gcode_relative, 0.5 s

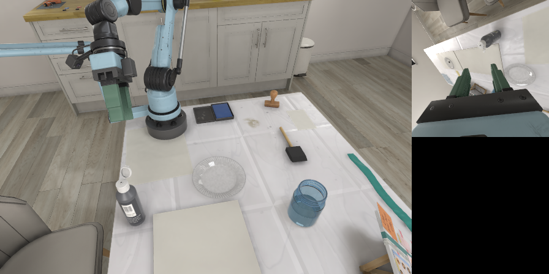R 287 -123 288, 58 -6 -81, -78 25 -58, 47. Camera 740 -76 590, -71 23 -67, 32 95 -3

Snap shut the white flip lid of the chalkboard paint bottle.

G91 G1 X24.2 Y-24.2 Z-43.2 A30.6 B-4.1 C-15.2 S47.4
